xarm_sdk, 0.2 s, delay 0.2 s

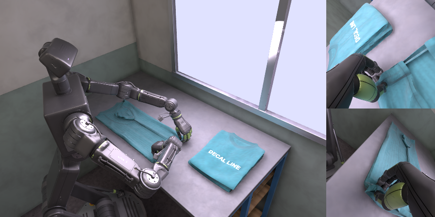R 374 -106 23, -3 10 -99, -33 94 10, 4, tips 16 39 122, 21 58 124, 4 58 124, -13 56 122, -28 58 109. L 556 -37 24, -2 7 -100, -34 94 7, 4, tips 16 -40 122, 21 -58 124, 4 -59 125, -12 -56 122, -27 -58 109. Base. Camera 110 -1003 1061, 27 75 -60, 92 -39 -7
right.set_servo_cartesian([374.2, -106.1, 23.2, 174.2, 0.3, -160.6])
right.set_gripper_position(32)
right.move_thumb(15.7, 39.3, 122.1)
right.move_index(21.2, 57.6, 124.2)
right.move_middle(4.1, 58.2, 123.8)
right.move_ring(-12.7, 55.7, 121.6)
right.move_little(-28.0, 57.7, 109.4)
left.set_servo_cartesian([556.0, -37.3, 24.5, 175.8, 0.4, -160.1])
left.set_gripper_position(38)
left.move_thumb(16.5, -39.6, 121.6)
left.move_index(21.1, -58.5, 124.0)
left.move_middle(4.1, -59.4, 124.5)
left.move_ring(-12.3, -55.8, 121.9)
left.move_little(-27.5, -57.8, 109.1)
base.move(0.0, 0.0, 0.0)

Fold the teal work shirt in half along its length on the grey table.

right.set_servo_cartesian([365.9, -88.2, 58.6, 174.2, 0.4, -160.6])
right.set_gripper_position(0)
right.move_thumb(16.5, 43.9, 120.5)
right.move_index(21.0, 54.5, 123.2)
right.move_middle(4.1, 58.5, 123.9)
right.move_ring(-12.7, 55.5, 121.6)
left.set_servo_cartesian([549.0, -20.0, 60.5, 176.0, 0.3, -160.1])
left.set_gripper_position(0)
left.move_thumb(16.4, -43.6, 120.8)
left.move_index(21.1, -54.4, 123.3)
left.move_middle(4.1, -56.0, 123.9)
left.move_ring(-12.3, -54.8, 121.9)
left.move_little(-27.5, -56.8, 109.1)
base.move(-0.1, 0.0, 0.0)
